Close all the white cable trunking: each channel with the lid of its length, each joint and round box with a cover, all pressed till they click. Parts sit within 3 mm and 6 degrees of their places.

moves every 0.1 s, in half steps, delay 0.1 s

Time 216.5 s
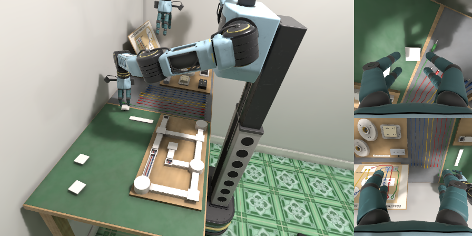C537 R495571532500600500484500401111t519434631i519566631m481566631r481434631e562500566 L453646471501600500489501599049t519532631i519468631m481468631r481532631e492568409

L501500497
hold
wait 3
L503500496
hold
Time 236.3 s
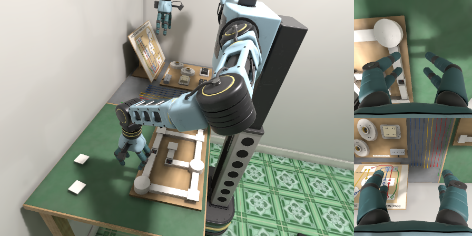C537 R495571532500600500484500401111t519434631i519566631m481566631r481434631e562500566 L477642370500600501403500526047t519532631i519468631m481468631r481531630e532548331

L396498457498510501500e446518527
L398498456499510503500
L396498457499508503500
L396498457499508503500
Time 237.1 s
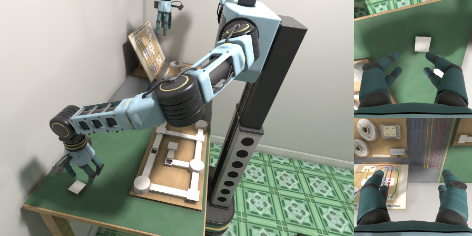C537 R495571532500600500484500401111t519434631i519566631m481566631r481434631e562500566 L441643354501600501407501537048t519532631i519468631m481468631r481532630e511557344

L466524484496506502500
L484518491
L494510497
hold
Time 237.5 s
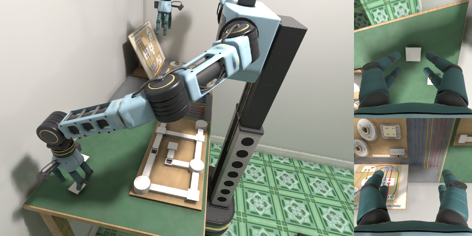C537 R495571532500600500484500401111t519434631i519566631m481566631r481434631e562500566 L434646352501600500408501540048t519532631i519468631m481468631r481532630e505560351

L503500501
hold
L503502501
L503516501
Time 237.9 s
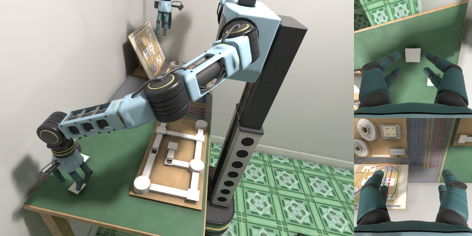C537 R495571532500600500484500401111t519434631i519566631m481566631r481434631e562500566 L434646352500600500408500540048t519532631i519468631m481468631r481532630e505561352

L503532501501500502500
L503540501
L503540501
L503532501
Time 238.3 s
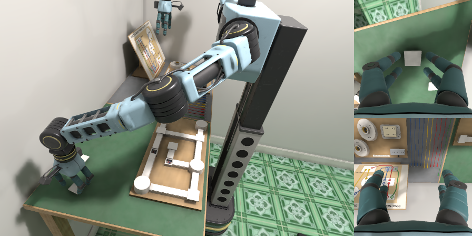C537 R495571532500600500484500401111t519434631i519566631m481566631r481434631e562500566 L434652352500600500408500540048t519532631i519468631m481468631r481532630e504563354

L503524501
L503512501
hold
hold
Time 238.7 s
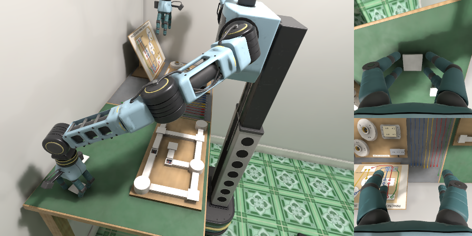C537 R495571532500600500484500401111t519434631i519566631m481566631r481434631e562500566 L434656352500600500408500540048t519532631i519468631m481468631r481532630e503566357

Lt500495500i500505500m500505500r500496500
hold
hold
Lt500496500i500505500m500505500r500496500
Lt499500500i500501500m500501500r500500501
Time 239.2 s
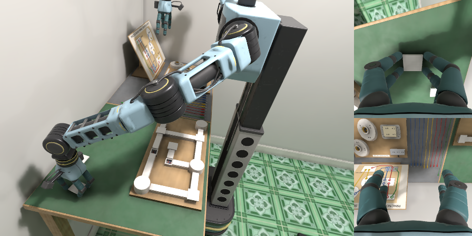C537 R495571532500600500484500401111t519434631i519566631m481566631r481434631e562500566 L434656352500600500408500540040t519528631i519472631m481472631r481528631e503566357

Lt500497499i500506499m500506499r500494499
Lt500493498i500512497m500511497r500489497
Lt500490498i500515496m500514496r500485496
L503496501
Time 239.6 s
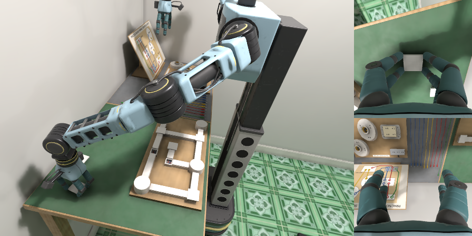C537 R495571532500600500484500401111t519434631i519566631m481566631r481434631e562500566 L434656352500600500408500540036t519526630i519474631m481474631r481526631e503566357

L503486501r500487497
L503470501
L507450505500498500500t500492498
L516434507
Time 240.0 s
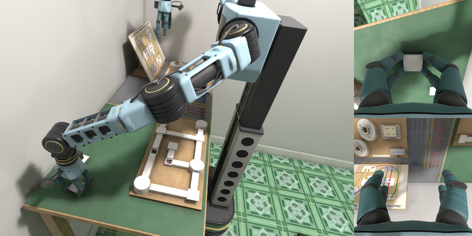C537 R495571532500600500484500401111t519434631i519566631m481566631r481434631e562500566 L434654352500600500408500540035t519525630i519474631m481474630r481526630e503565355

L531436519500494500500
L551446531502492499500
L572466547502490499500
L589482558502490499500
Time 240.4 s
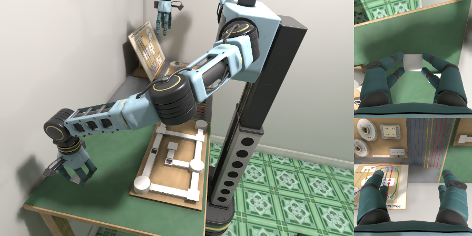C537 R495571532500600500484500401111t519434631i519566631m481566631r481434631e562500566 L438644354499600500407499537035t519526630i519474631m481474630r481526630e509558346

L601494568501492497500
L608500573501492497500
L612500575501490497500
L613500577502490499500
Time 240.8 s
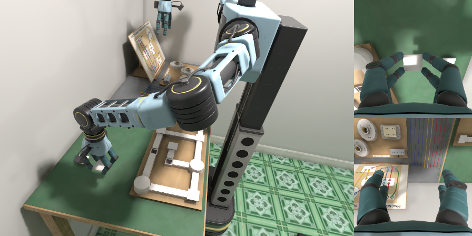C537 R495571532500600500484500401111t519434631i519566631m481566631r481434631e562500566 L454642365499600499405499532035t519526630i519474631m481474630r481526630e518554338

L613500577504490498500
L614500574503492496500
L612500575501490497500
L611502574501490497500
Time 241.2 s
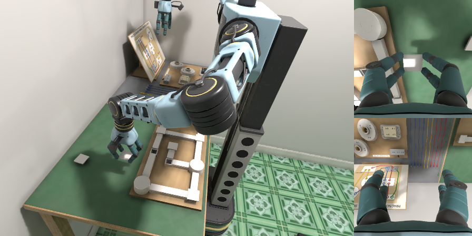C537 R495571532500600500484500401111t519434631i519566631m481566631r481434631e562500566 L474642379499600500404499526035t519526630i519474631m481474630r481526630e525552334

L598504567502490499500
L584508557502492499500
L562514541502494499500e493508504
L542518527501494497500e488508507
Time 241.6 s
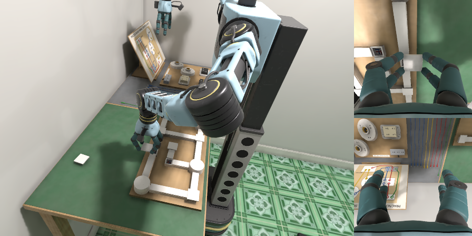C537 R495571532500600500484500401111t519434631i519566631m481566631r481434631e562500566 L491643391499600500402499521035t519526630i519474631m481474630r481526630e527553333

L523514513
L510508506
hold
hold
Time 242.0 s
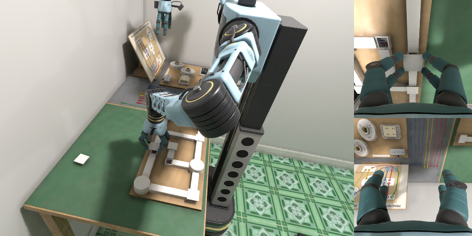C537 R495571532500600500484500401111t519434631i519566631m481566631r481434631e562500566 L496645394500600500402500518035t519526630i519474631m481474630r481526630e526554334

hold
L502504499
L502510499
L503516501
L503520501
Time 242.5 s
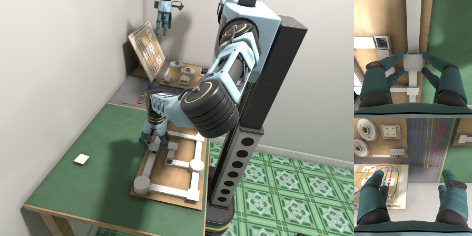C537 R495571532500600500484500401111t519434631i519566631m481566631r481434631e562500566 L496646394500600500402500518035t519526630i519474631m481474630r481526630e525554334

L503520501
L502520499
L500516500
L502516499
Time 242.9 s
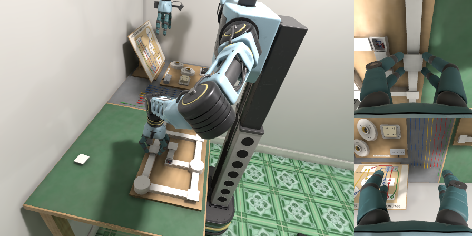C537 R495571532500600500484500401111t519434631i519566631m481566631r481434631e562500566 L496650394500600500402500518035t519526630i519474631m481474630r481526630e524556335

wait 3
Lt500494499i499510498m499510498r499490498
L503502501t500498499i500503499m500503499r500497499
Lt500501500i500499500m500499500r500501500
L503498501t500503500i500497500m500497500r500503500
L502484499t500503500i500497500m500497500r500503500
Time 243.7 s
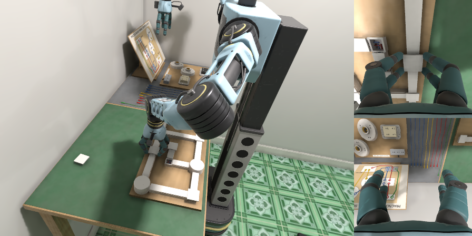C537 R495571532500600500484500401111t519434631i519566631m481566631r481434631e562500566 L496651394500600500402500518037t519526630i519473631m481474630r481527630e524557335

L502470499t500500501i500502500m500501500r500498500
L502470499t500495500i500508499m500508499r500492499
Lt500490498i500514497m500514497r500486497
Lt500496501i500504501m500503501r500497501
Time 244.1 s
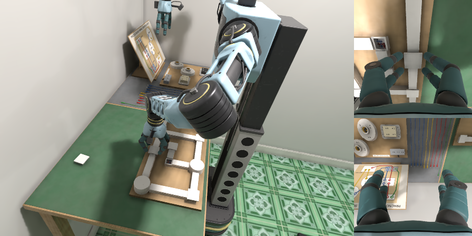C537 R495571532500600500484500401111t519434631i519566631m481566631r481434631e562500566 L496648394500600500402500518037t519527631i519474630m481474630r481526630e525555334

L500500500t500497501i500502501m500502501r500498501
L500502500t500498501i500500502m500500502r500500502
L503502501t500497499i500504499m500504499r500496499
L503504501t500498500i500501500m500501500r500499500
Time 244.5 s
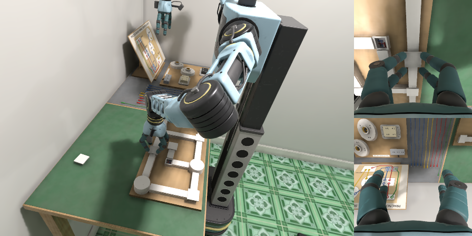C537 R495571532500600500484500401111t519434631i519566631m481566631r481434631e562500566 L496647394500600500402500518025t519521631i519480631m481480631r481520631e525555334

L503506501t500497499i500505499m500504499r500496499
L502512499t500501501i500499501m500498501r500502501
L502516499t500497499i500504499m500504499r500496499
L503520501t500501501i500497501m500499501r500501501
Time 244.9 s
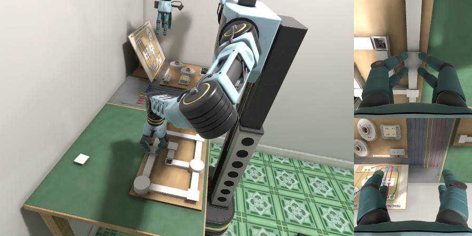C537 R495571532500600500484500401111t519434631i519566631m481566631r481434631e562500566 L496648394500600500402500518019t519518630i519483630m481482630r481518630e525555335

L502526499m500498501r500502501
L502526499
Li500496501
Li500496502m500498502r500503502
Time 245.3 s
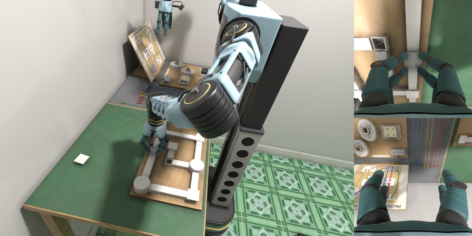C537 R496571532500600500484500401111t519434631i519566631m481566631r481434631e562500566 L496649394499600500402499518019t519518630i519483630m481482630r481517630e524556335

Lt500502502m500497502r500504502
Li500495502
L502522499t500510502i500488502m500490502r500512502
L502502499502500499500t500520501i500478501m500481502r500522501
L497478499t499523501i500476501m500478502r500525501
L479460495500502500500t500514499i500484500m500485500r500519500
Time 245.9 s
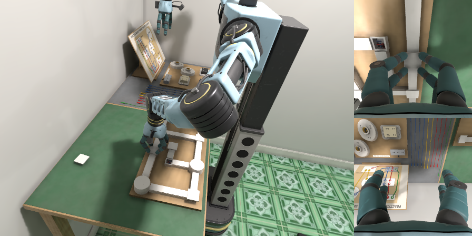C537 R496571532500600500484500401111t519434631i519566631m481566631r481434631e562500566 L496649394500600500402500518031t519524632i519477631m481477631r481523631e525556335

L461454492500504500500t500500499i500499499m500498499r500503499
L434468488500506500500t500495500i500505500m500503499r500495500
L412482485500506500500m500504500
L389492481500506500500
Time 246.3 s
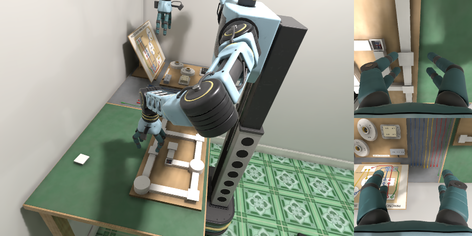C537 R495571532500600500484500401111t519434631i519566631m481566631r481434631e562500566 L490643393500600500402500520054t519535631i519464631m481465631r481537631e525554334

L381498479500506500500t500499500r500498500e452504529
L377498479501506502500m500501500e449508535
L378496478
L381496479499504503500
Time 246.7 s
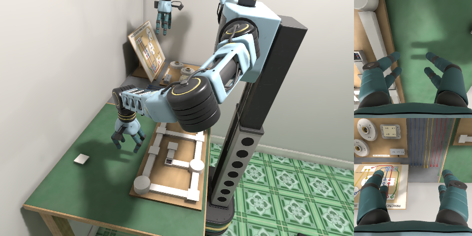C537 R495571532500600500484500401111t519434631i519566631m481566631r481434631e562500566 L469642389501600500403501524049t518533631i519467631m481467631r481533631e517555339

L378498478499506503500
L378498478499506503500
L381500479499506503500
L394504481499506503500
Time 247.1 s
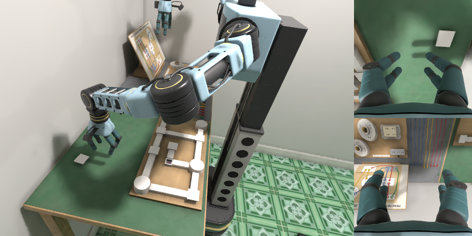C537 R495571532500600500484500401111t519434631i519566631m481566631r481434631e562500566 L447642385501600501404501527049t518533631i519467631m481467631r481533631e507558348

L410508486
L437518489497504504500
L459524493
L481520494497502504500
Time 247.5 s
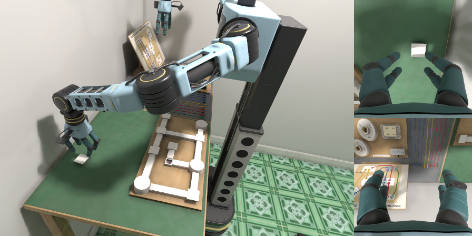C537 R495571532500600500484500401111t519434631i519566631m481566631r481434631e562500566 L430644382501600501404501530049t518533631i519467631m481467631r481533631e498561360

hold
hold
hold
hold
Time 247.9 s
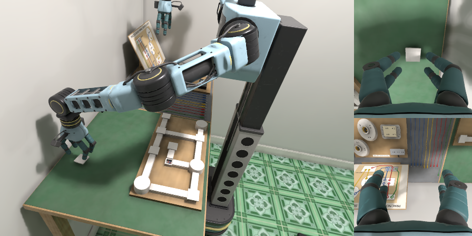C537 R495571532500600500484500401111t519434631i519566631m481566631r481434631e562500566 L428646382500600500405500530049t518533631i519467631m481467631r481533631e497563364

L502516499
L502534499500502500500
L503544501
L503542501
